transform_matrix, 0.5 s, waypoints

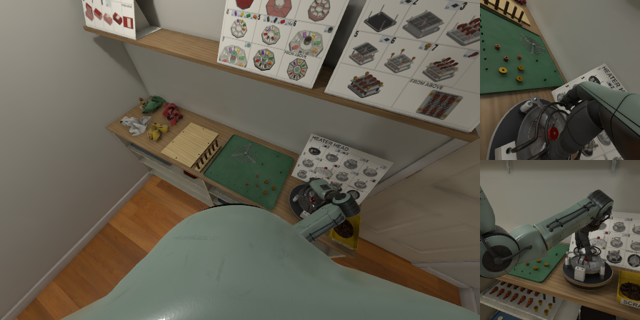R 380 -420 1000, 1 -13 -99, 100 2 1, 107, tips 19 -9 149, 27 116 151, 5 119 150, -16 117 146. Base. Camera 101 -7 1807, 56 -5 -83, -10 -100 0
matrix: -0.014 1.000 0.009 0.380 0.991 0.015 -0.131 -0.420 -0.131 0.007 -0.991 1.000; gripper: 0.107; thumb: 0.019 -0.009 0.149; index: 0.027 0.116 0.151; middle: 0.005 0.119 0.150; ring: -0.016 0.117 0.146
base: 0.000 0.000 0.000

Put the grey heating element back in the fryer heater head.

matrix: -0.013 1.000 0.008 0.380 0.991 0.014 -0.132 -0.419 -0.132 0.007 -0.991 0.997; gripper: 0.092; thumb: 0.019 0.015 0.153; index: 0.026 0.102 0.152; middle: 0.005 0.109 0.151; ring: -0.015 0.112 0.146
